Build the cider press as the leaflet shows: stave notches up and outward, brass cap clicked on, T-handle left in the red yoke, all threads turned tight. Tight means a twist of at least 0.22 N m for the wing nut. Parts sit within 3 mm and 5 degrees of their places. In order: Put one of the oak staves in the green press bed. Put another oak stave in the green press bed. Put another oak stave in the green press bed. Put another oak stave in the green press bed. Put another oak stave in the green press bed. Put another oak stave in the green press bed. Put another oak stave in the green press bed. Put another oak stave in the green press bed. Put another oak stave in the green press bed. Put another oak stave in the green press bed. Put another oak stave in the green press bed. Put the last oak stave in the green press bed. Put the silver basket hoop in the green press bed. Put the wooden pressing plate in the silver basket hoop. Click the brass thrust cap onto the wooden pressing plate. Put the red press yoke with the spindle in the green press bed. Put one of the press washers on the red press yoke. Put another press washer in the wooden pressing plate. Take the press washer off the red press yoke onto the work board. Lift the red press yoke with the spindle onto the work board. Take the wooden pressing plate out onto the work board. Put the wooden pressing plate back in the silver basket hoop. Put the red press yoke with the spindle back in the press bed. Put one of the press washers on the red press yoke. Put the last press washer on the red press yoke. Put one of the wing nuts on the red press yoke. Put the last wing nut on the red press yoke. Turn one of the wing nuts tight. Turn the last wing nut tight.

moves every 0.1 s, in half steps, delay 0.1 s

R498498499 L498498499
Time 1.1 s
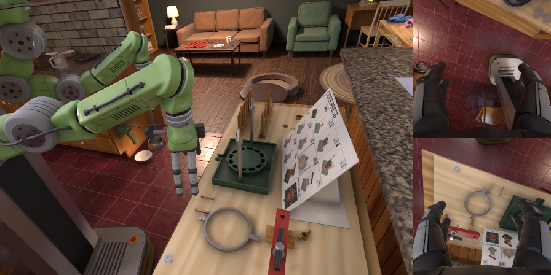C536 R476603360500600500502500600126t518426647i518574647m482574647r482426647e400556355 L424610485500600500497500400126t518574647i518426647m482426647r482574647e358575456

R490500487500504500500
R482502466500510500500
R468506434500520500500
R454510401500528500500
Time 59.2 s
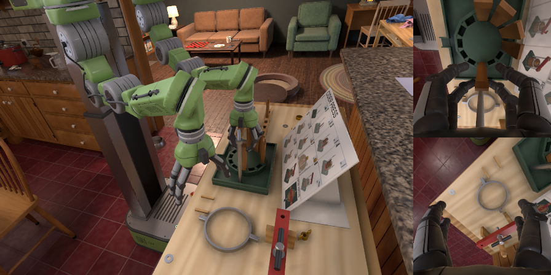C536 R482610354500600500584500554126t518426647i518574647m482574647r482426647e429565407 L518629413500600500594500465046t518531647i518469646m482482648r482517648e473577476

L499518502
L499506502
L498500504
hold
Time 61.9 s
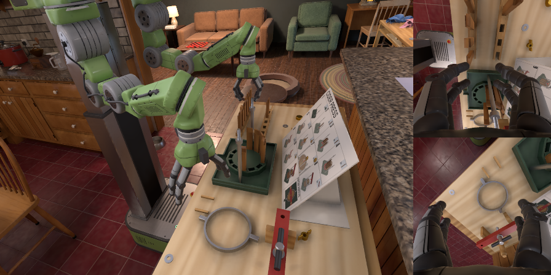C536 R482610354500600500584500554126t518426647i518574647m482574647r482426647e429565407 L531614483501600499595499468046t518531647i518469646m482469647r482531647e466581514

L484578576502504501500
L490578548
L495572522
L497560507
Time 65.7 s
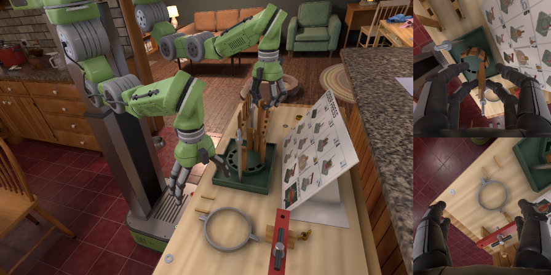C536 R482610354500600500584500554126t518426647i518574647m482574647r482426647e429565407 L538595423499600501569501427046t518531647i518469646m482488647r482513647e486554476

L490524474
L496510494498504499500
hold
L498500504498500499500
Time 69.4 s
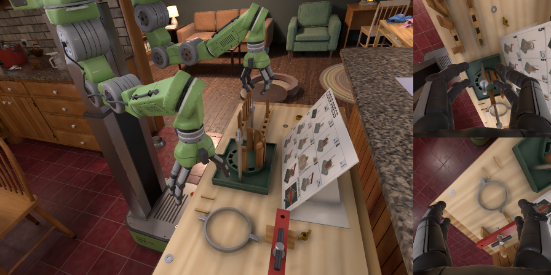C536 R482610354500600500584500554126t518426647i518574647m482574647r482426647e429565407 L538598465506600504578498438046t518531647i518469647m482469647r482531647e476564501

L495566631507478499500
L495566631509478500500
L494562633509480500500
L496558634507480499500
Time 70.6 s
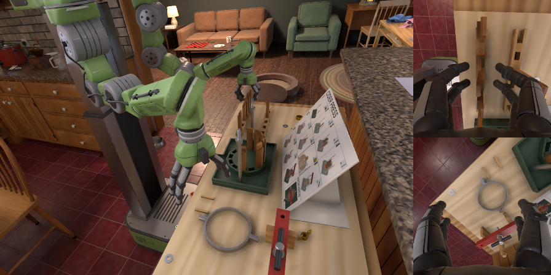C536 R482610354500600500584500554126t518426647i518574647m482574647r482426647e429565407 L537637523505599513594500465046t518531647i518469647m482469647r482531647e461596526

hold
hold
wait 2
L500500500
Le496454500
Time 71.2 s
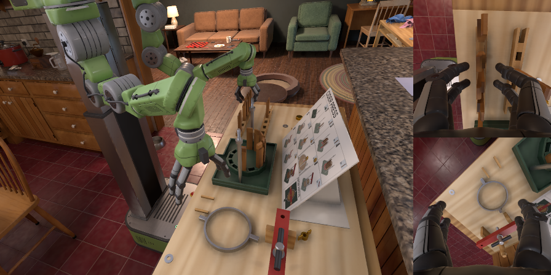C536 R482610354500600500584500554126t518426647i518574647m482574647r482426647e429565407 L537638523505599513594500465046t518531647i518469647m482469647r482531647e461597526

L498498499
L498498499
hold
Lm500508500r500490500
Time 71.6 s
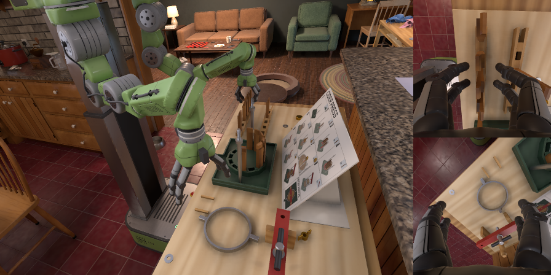C536 R482610354500600500584500554126t518426647i518574647m482574647r482426647e429565407 L537638522505599513594500465046t518531647i518469647m482469647r482531647e461597526

Lm500513500r500487500
Lm500513499r500487499
Lm500514498r500486498
Lm500514498r500486498
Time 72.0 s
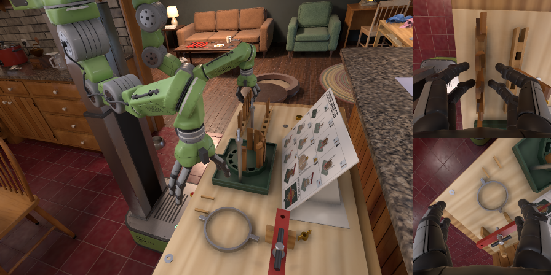C536 R482610354500600500584500554126t518426647i518574647m482574647r482426647e429565407 L537638522505599513594500465046t518531647i518469647m482481646r482518646e461597526

Lm500513497r500487497
Lm500514497r500486496
Lm500515495r500485495
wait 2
L499478502
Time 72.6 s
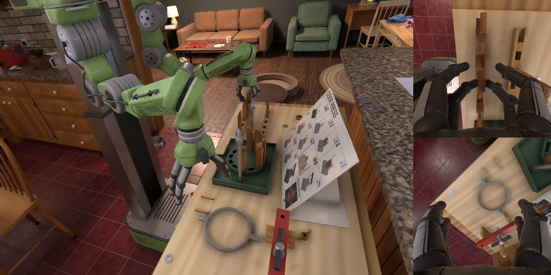C536 R482610354500600500584500554126t518426647i518574647m482574647r482426647e429565407 L537638522505599513594500465046t518531647i518469647m482487647r482512647e461597526

L500452500
L510430493500502500500
L517424481499506502500
L528422456500512500500
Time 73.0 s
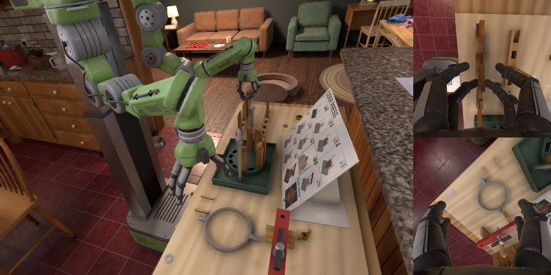C536 R482610354500600500584500554126t518426647i518574647m482574647r482426647e429565407 L538630522505599513593500464046t518531647i518469647m482487647r482512647e463593525

L535428430500518500500
L531438404500524500500
L521446387500528500500
L512452379498530499500
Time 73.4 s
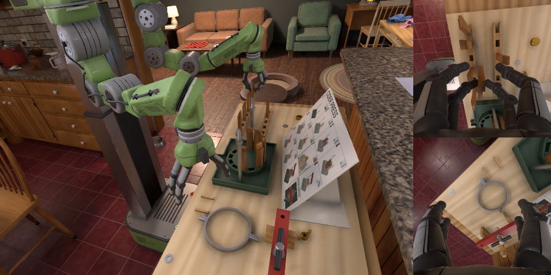C536 R482610354500600500584500554126t518426647i518574647m482574647r482426647e429565407 L545615509506599513589500453046t518531647i518469647m482487647r482512647e471582520

L506454376498530499500
L504458377498530499500
L504458377498530499500
L502460376498530499500
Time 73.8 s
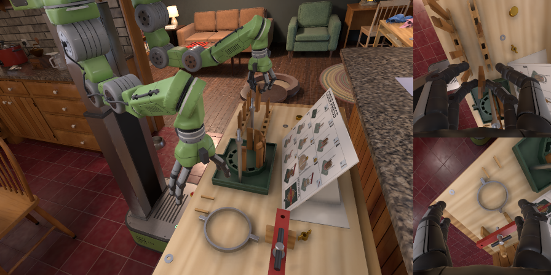C536 R482610354500600500584500554126t518426647i518574647m482574647r482426647e429565407 L547606483509599511577500436046t518531647i518469647m482487647r482512647e477573508

L500462376498530499500
L492464374498532499500
L485466375498532499500
L472472376498532499500
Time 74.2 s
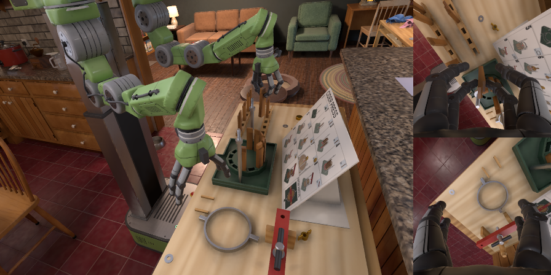C536 R482610354500600500584500554126t518426647i518574647m482574647r482426647e429565407 L547599457511599509561501421046t518531647i518469647m482487647r482512647e482565494

L462478378496532498500
L454484381496532498500
L449490382498534499500
L450500384498534499500
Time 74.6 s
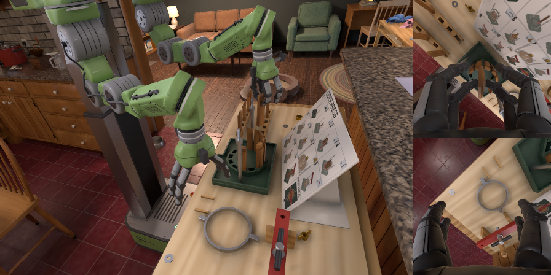C536 R482610354500600500584500554126t518426647i518574647m482574647r482426647e429565407 L540594431512599506542501409046t518531647i518469647m482487647r482512647e481559480

L457512394496532498500
L470522419496526498500
L482526446498518499500
L493518477
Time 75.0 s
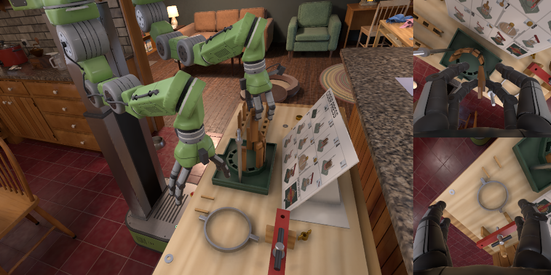C536 R482610354500600500584500554126t518426647i518574647m482574647r482426647e429565407 L531596409513599504521501402046t518531647i518469647m482487647r482512647e479555468

L498506495496504498500
hold
L499500506
L499504506
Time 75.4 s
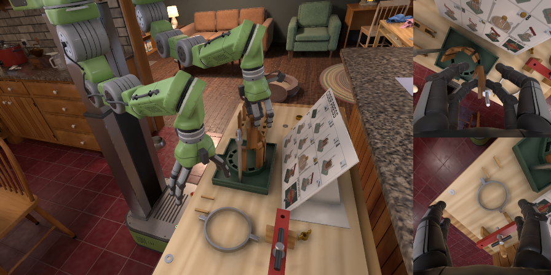C536 R482610354500600500584500554126t518426647i518574647m482574647r482426647e429565407 L530599406514599502517500401046t518531647i518469647m482487647r482512647e478555466

L500526511
L499554517
L497584521
L497600516
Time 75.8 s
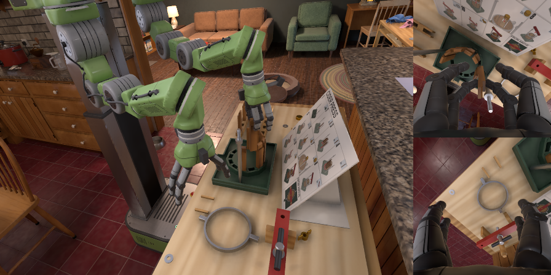C536 R482610354500600500584500554126t518426647i518574647m482574647r482426647e429565407 L530604407514599502517500401046t518531647i518469647m482487647r482512647e478559468

L498596510
L498580505
L497560503
L497548503
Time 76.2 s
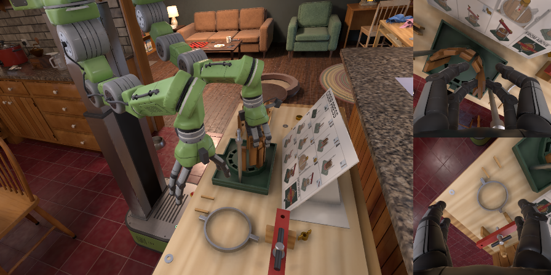C536 R482610354500600500584500554126t518426647i518574647m482574647r482426647e429565407 L530623409513599502517500401046t518531647i518469647m482487647r482512647e477568470

L497536501
L498532504
L498518504
L498506504
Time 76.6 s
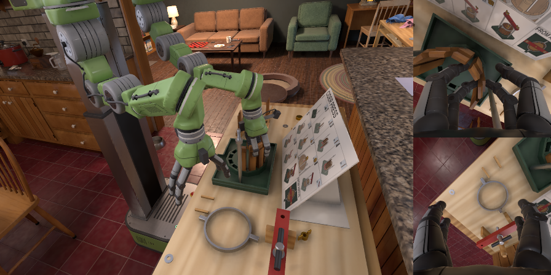C536 R482610354500600500584500554126t518426647i518574647m482574647r482426647e429565407 L530632409514599502517500401046t518531647i518469647m482487647r482512647e476571470

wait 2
Lm500508497r500493497
L498498504m500501500r500499500
Lt500501500i500499500m500499500r500501500
L498494504t500502500i500498500m500498500r500501500
L498476504t500503500i500497500m500498500r500502500
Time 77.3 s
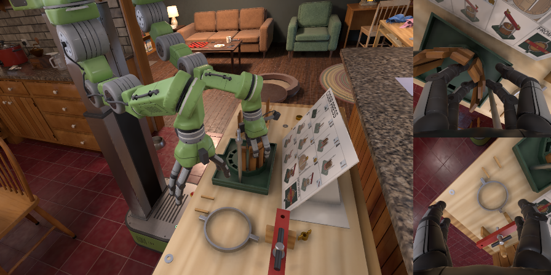C536 R482610354500600500584500554126t518426647i518574647m482574647r482426647e429565407 L530633409514599502517500401047t518532647i518469647m482485647r482513647e476571471

L498454504t500504500i500496500m500498500r500503500
L494434508500498500500t500504500i500496500m500492499r500508499
L490428517500494500500t500501500i500499500m500487499r500513499
L479438539499486502500t500498500i500501500m500487500r500514500
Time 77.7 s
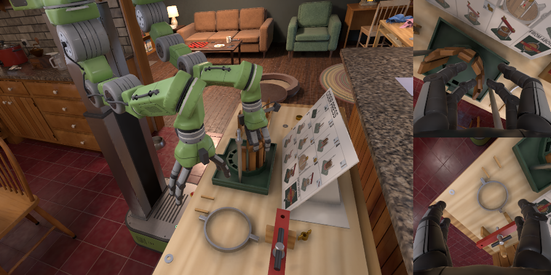C536 R482610354500600500584500554126t518426647i518574647m482574647r482426647e429565407 L529623409514599502518499402055t518536647i518465647m482480647r482519647e476570471

L467454566501478503500t500496500i500503500m500491500r500510500
L453476593500470504500t500496500i500504500
L445488611499462506500t500497500
L442500621499458508500
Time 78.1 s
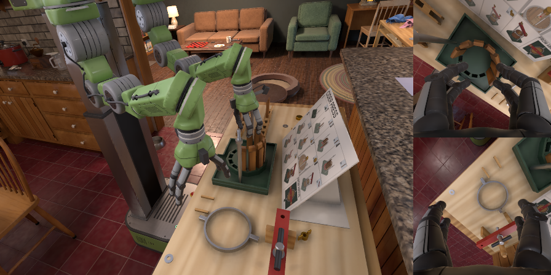C536 R482610354500600500584500554126t518426647i518574647m482574647r482426647e429565407 L522615423513599503533498406048t518532647i518467647m482469647r482530647e471575479

L444506622500456511500
L450514622500454511500
L461518623498452510500
L486522616499454508500
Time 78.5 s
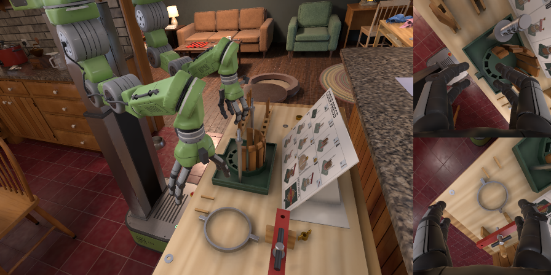C536 R482610354500600500584500554126t518426647i518574647m482574647r482426647e429565407 L512617448507600503561498421046t518531647i518469647m482469647r482531647e461581498

L512526608499456508500
L537528606497454507500
L553528608498454505500
L551528608498458504500
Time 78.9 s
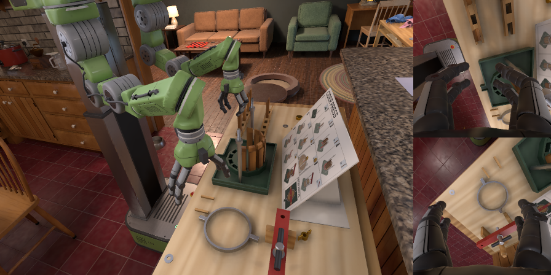C536 R482610354500600500584500554126t518426647i518574647m482574647r482426647e429565407 L516622469502600501583499444046t518531647i518469647m482469647r482531647e456584512

L542532599499464502500
L525542572500474500500
L514552543500486500500
L505558519
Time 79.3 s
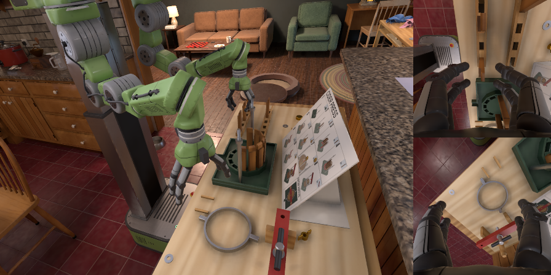C536 R482610354500600500584500554126t518426647i518574647m482574647r482426647e429565407 L524629487500600500593500464046t518531647i518469647m482469647r482531647e457587518

L501554507501498498500
L497534501
L498512499
hold
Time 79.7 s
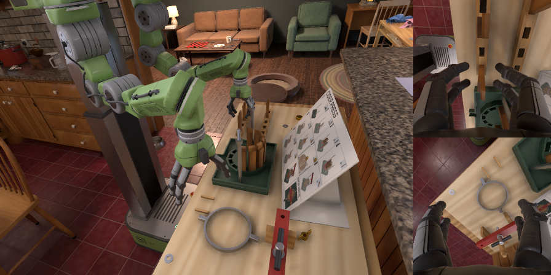C536 R482610354500600500584500554126t518426647i518574647m482574647r482426647e429565407 L524638488500600500594500465046t518531647i518469647m482469647r482531647e456593520

hold
Lm500510500r500490500
Lm500513500r500487500
Lm500513499r500487499
Lm500514498r500486498
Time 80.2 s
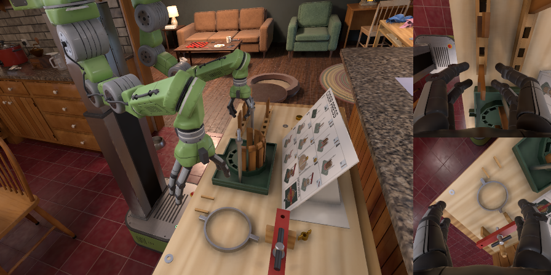C536 R482610354500600500584500554126t518426647i518574647m482574647r482426647e429565407 L524638488500600500594500465046t518531647i518469647m482476647r482524647e456593520

Lm500514498r500486498
Lm500514497r500487497
Lm500514496r500486496
Lm500515495r500485495
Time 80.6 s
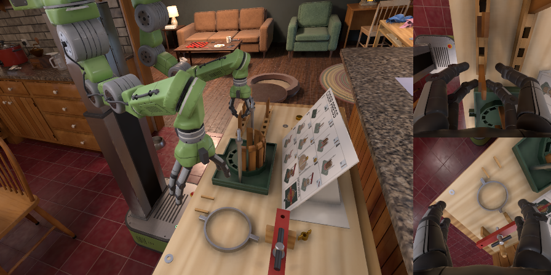C536 R482610354500600500584500554126t518426647i518574647m482574647r482426647e429565407 L524638488500600500594500465046t518531647i518469647m482487647r482513647e456593520

hold
Lm500515494
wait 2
L499476502
L498452499
L494436489
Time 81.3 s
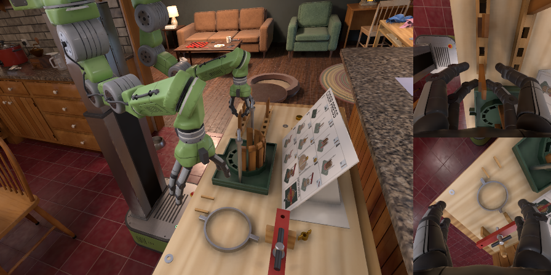C536 R482610354500600500584500554126t518426647i518574647m482574647r482426647e429565407 L524635488500600500594500465046t518531647i518469647m482487647r482512647e456593519

L488438473
L477444442
L465454410499498502500
L454458390499496502500
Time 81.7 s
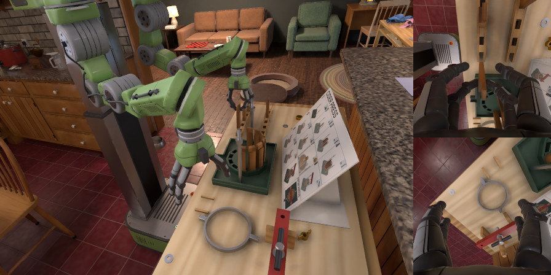C536 R482610354500600500584500554126t518426647i518574647m482574647r482426647e429565407 L521624479501600500594499465046t518531647i518469647m482487647r482512647e457585517

L450456386
L450450386
L457440389
L471430391
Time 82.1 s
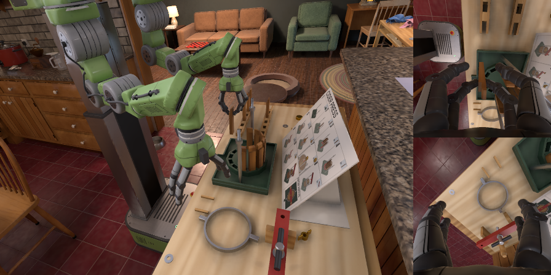C536 R482610354500600500584500554126t518426647i518574647m482574647r482426647e429565407 L511615456500600500594500467046t518531647i518469647m482487647r482512647e458577508

L483426399497502501500
L493436421497504501500
L498452445
L501474474
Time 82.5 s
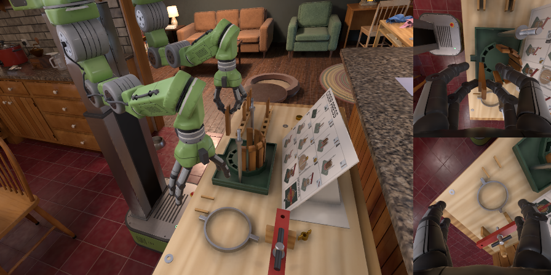C536 R482610354500600500584500554126t518426647i518574647m482574647r482426647e429565407 L508601437500600500594500465046t518531647i518469647m482487647r482512647e462564495

hold
hold
hold
hold
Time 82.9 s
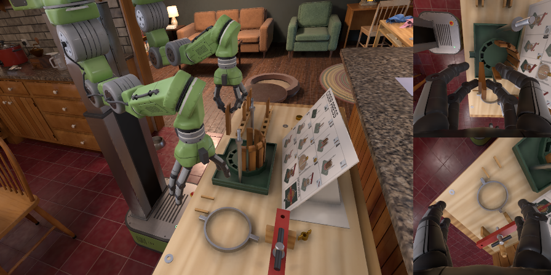C536 R482610354500600500584500554126t518426647i518574647m482574647r482426647e429565407 L508599435500600500594500465046t518531647i518469647m482487647r482512647e463561493

hold
L500500504
hold
hold
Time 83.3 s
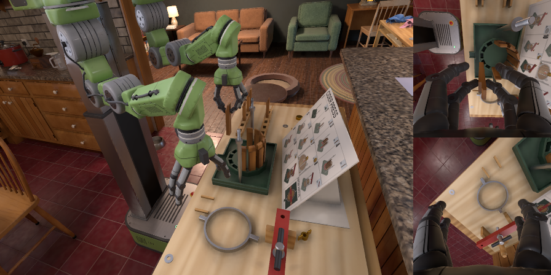C536 R482610354500600500584500554126t518426647i518574647m482574647r482426647e429565407 L508600435500600500594500465046t518531647i518469647m482487647r482512647e463561493

hold
L501524503500502500500e500508500
Re503498499 L501552503e499526502
L503584503
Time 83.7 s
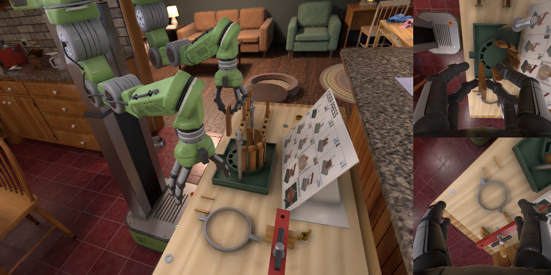C536 R482610354500600500584500554126t518426647i518574647m482574647r482426647e429565407 L509603435500600500594500465046t518531647i518469647m482487647r482512647e463562493

L503596503501500498500
L500598504
L498582504
L498562504
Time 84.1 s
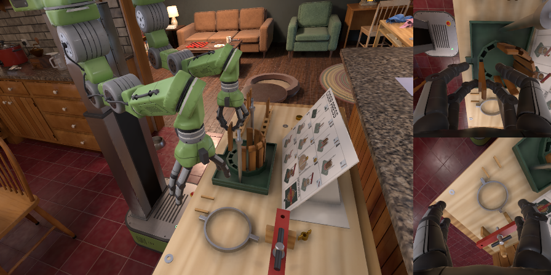C536 R482610354500600500584500554126t518426647i518574647m482574647r482426647e429565407 L509622435500600501593501464046t518531647i518469647m482487647r482512647e462573494

L499546502
L499538502
L499532502
L498518504
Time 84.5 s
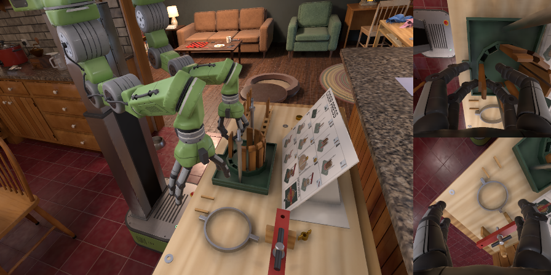C536 R482610354500600500584500554126t518426647i518574647m482574647r482426647e429565407 L509632435500600501593500465046t518531647i518469647m482487647r482512647e462579495

L498506504
hold
hold
Lm500508497r500493497
L499498502m500501500r500499500
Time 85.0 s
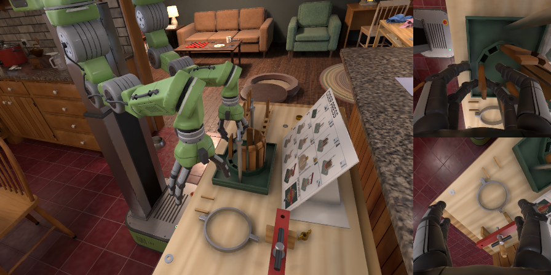C536 R482610354500600500584500554126t518426647i518574647m482574647r482426647e429565407 L509633435500600500593500464046t518531647i518469647m482487647r482513647e461580495

L499496502t500501500i500499500m500499500r500501500
L499492502t500502500i500498500m500498500r500501500
L498472504t500503500i500497500m500498500r500502500
L498450504500498500500t500504500i500496500m500498500r500502500
L496430509500492500500t500504500i500496500m500492499r500508499
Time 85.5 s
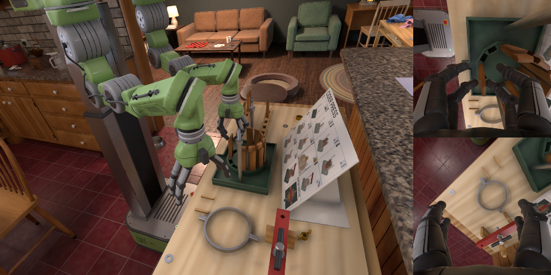C536 R482610354500600500584500554126t518426647i518574647m482574647r482426647e429565407 L509630435500600500594500465050t518533647i518467647m482485647r482515648e461579495

L495422522500480500500t500501500i500499500m500487499r500513499
L493436545500456500500t500498500i500501500m500486500r500514500
L494458567499430502500t500497500i500503500r500510500
Re503498499 L502482586501408503500t500496500i500504500m500495500e483496549
